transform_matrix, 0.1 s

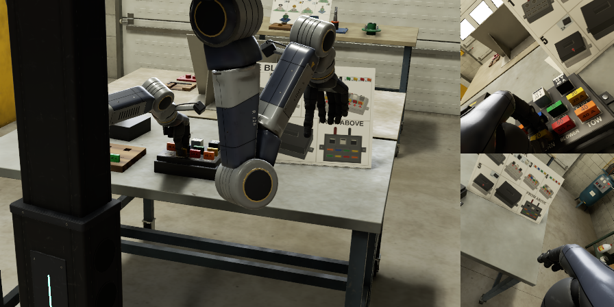R 334 -308 263, 0 0 -100, 100 0 0, 96, tips 15 -12 123, 21 106 124, 4 106 125, -13 107 122, -28 104 102. L 525 136 68, 15 1 -99, -96 -22 -14, 2, tips 15 -37 124, 24 -54 125, 6 -55 124, -10 -43 56, -22 -42 51. Base. Camera -966 -728 680, 85 41 -34, 44 -90 3
right matrix: 0.000 1.000 -0.003 0.334 1.000 0.000 0.001 -0.308 0.001 -0.003 -1.000 0.263; gripper: 0.096; thumb: 0.015 -0.012 0.123; index: 0.021 0.106 0.124; middle: 0.004 0.106 0.125; ring: -0.013 0.107 0.122; little: -0.028 0.104 0.102
left matrix: 0.222 -0.964 0.146 0.525 -0.975 -0.223 0.007 0.136 0.026 -0.144 -0.989 0.068; gripper: 0.002; thumb: 0.015 -0.037 0.124; index: 0.024 -0.054 0.125; middle: 0.006 -0.055 0.124; ring: -0.010 -0.043 0.056; little: -0.022 -0.042 0.051
base: 0.000 0.000 0.000

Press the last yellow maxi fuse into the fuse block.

right matrix: 0.000 1.000 -0.003 0.334 1.000 0.000 0.002 -0.308 0.002 -0.003 -1.000 0.263
left matrix: 0.221 -0.964 0.145 0.525 -0.975 -0.222 0.007 0.136 0.025 -0.143 -0.989 0.068; gripper: 0.000; thumb: 0.015 -0.043 0.122; index: 0.023 -0.051 0.124; middle: 0.006 -0.054 0.124; ring: -0.011 -0.044 0.056; little: -0.021 -0.041 0.052
